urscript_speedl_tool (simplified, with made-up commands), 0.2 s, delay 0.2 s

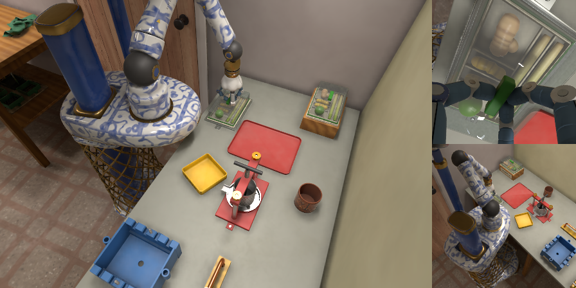R 66 828 904, 2 100 -1, 89 -2 -45, 11, tips 0 -19 132, 8 7 131, -7 7 132. Base. Camera 882, 0 78 63, 100 0 0

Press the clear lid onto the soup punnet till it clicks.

speedl(in_tool([0.000, 0.000, 0.000, 0.00, 0.00, 0.00]), a=5)
rq_move(228)
set_thumb([0.000, -0.035, 0.009])
set_index([0.018, 0.028, 0.010])
set_middle([-0.022, 0.030, 0.014])
set_base([0.000, 0.000, 0.00])
